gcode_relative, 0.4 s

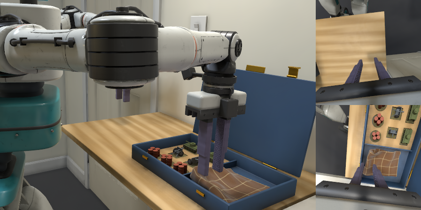R 445 -317 75, -2 -1 -100, 95 30 -3, 32. L 361 270 107, -1 0 -100, -34 94 0, 44. Base. Camera 141 -904 364, 28 93 -23, 96 -28 3

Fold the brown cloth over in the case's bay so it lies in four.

T1 G91 G1 X-2.4 Y0.6 Z-29.5 A-0.6 B1.7 C0.0 S25.1
